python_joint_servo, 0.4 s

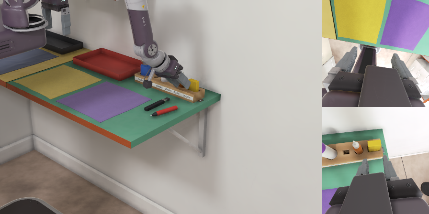R joints 34 53 42 74 -25 -33 -9, 516 -430 77, 66 -16 -73, -3 -98 19, 40. L joints -45 19 18 119 0 24 45, 285 -36 253, 0 0 -100, 0 -100 0, 94. Torso joints 812. Base. Camera -727 -1430 767, 67 59 -44, 66 -75 0
right.servo_j([0.587, 0.933, 0.725, 1.293, -0.444, -0.575, -0.160])
right.gripper.move(0.040)
left.servo_j([-0.786, 0.331, 0.319, 2.075, -0.001, 0.418, 0.787])
left.gripper.move(0.094)
torso.move(0.812)
base.move(0.000, 0.000, 0.000)

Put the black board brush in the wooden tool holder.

right.servo_j([0.475, 0.872, 0.677, 1.274, -0.094, -0.106, -0.442])
left.servo_j([-0.788, 0.331, 0.319, 2.074, -0.001, 0.418, 0.789])
